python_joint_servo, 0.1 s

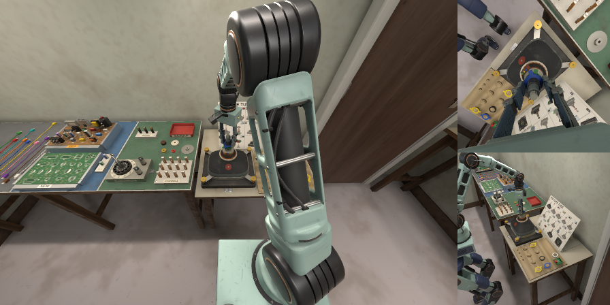R joints -27 30 -15 96 9 55 39, 521 138 236, 0 0 -100, 50 87 0, 45. Torso joints 327. Base. Camera -2 135 753, 66 0 -75, 0 -100 0
arm.servo_j([-0.468, 0.524, -0.257, 1.681, 0.154, 0.960, 0.675])
arm.gripper.move(0.045)
torso.move(0.327)
base.move(0.000, 0.000, 0.000)

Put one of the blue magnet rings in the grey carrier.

arm.servo_j([-0.467, 0.525, -0.257, 1.679, 0.154, 0.961, 0.674])
arm.gripper.move(0.060)
